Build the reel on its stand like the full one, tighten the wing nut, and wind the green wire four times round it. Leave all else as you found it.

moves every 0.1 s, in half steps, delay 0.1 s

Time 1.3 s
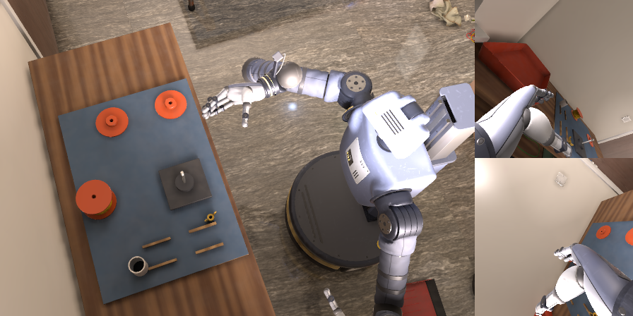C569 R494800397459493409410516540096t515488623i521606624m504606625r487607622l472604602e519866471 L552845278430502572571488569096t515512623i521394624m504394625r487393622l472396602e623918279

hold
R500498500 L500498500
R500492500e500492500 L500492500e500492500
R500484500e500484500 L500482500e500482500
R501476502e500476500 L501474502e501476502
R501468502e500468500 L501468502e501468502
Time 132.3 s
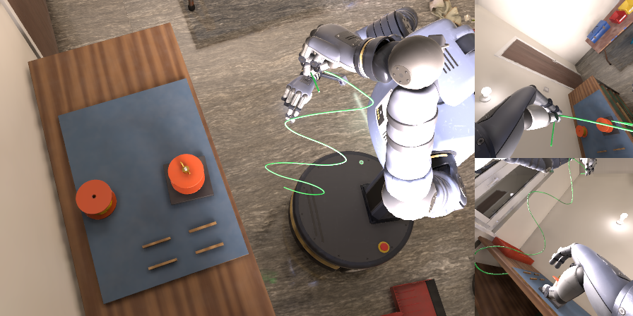C569 R546855423459553426474415454043t515518624i524576625m506575625r490540566l479539559e640843505 L534693367462593497549518415000t516456625i524449626m507452626r490457556l478458551e580722319

hold
hold
hold
hold
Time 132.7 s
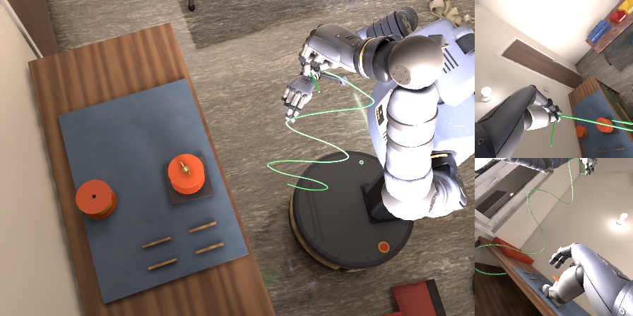C569 R546855423459553426474415454043t515518624i524576625m506575625r490540566l479539559e640843505 L534693367462593497549518415000t516456625i524449626m507452626r490457556l478458551e580722319

hold
hold
hold
hold
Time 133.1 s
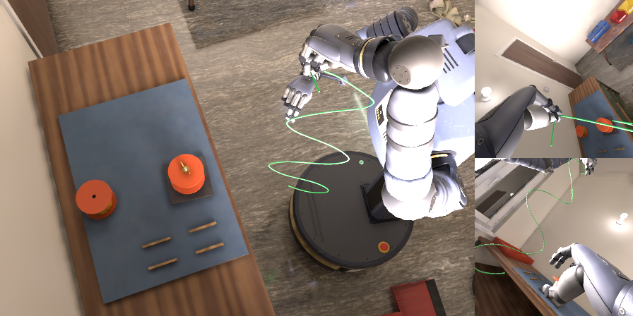C569 R546855423459553426474415454043t515518624i524576625m506575625r490540566l479539559e640843505 L534693367462593497549518415000t516456625i524449626m507452626r490457556l478458551e580722319

hold
hold
hold
hold
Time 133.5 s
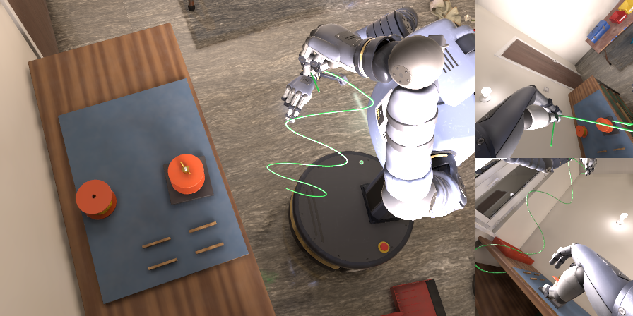C569 R546855423459553426474415454043t515518624i524576625m506575625r490540566l479539559e640843505 L534693367462593497549518415000t516456625i524449626m507452626r490457556l478458551e580722319

hold
hold
hold
hold
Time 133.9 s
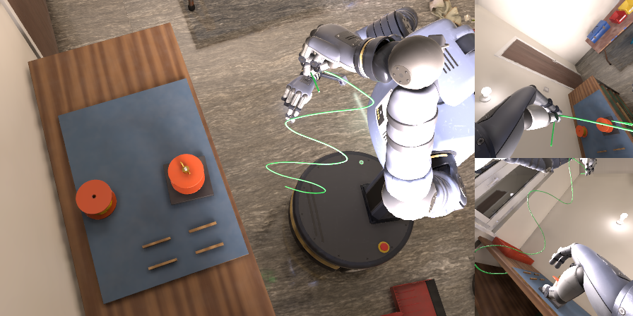C569 R546855423459553426474415454043t515518624i524576625m506575625r490540566l479539559e640843505 L534693367462593497549518415000t516456625i524449626m507452626r490457556l478458551e580722319

hold
hold
hold
hold
